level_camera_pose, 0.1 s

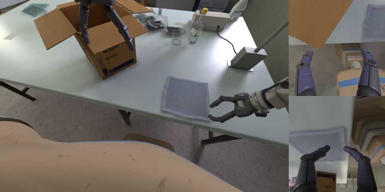R 300 428 170, -35 92 15, -41 0 -91, 36, tips 0 -27 146, 0 26 146. L -113 192 300, 0 100 0, 97 0 -24, 126, tips 0 75 146, 0 -74 147. Head 14 60. Camera 1256, 0 87 50, 100 0 0
R575607292465592515459500409036t500500500i500500500 L472548325500600500597500476126t500500500i500500500 E500500

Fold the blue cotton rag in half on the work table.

R578610292461592511471500404036t500501500
